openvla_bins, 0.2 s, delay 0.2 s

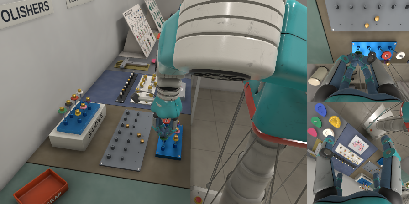R 169 -345 831, -4 84 55, -26 52 -81, 126, tips 0 -73 123, 72 0 123, 0 72 123, -72 0 123. L 32 88 602, -5 84 55, -59 -47 66, 0, tips 0 6 123, 8 0 124, 0 -7 124, -8 0 123. Camera 1341, 4 -84 -55

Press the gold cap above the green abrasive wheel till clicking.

128 128 128 128 128 128 255 128 128 128 128 128 128 128 128 128 128 128 128 119 116 130 128 124 125 34 128 136 128 136 128 128 128 120 128 120 128 128
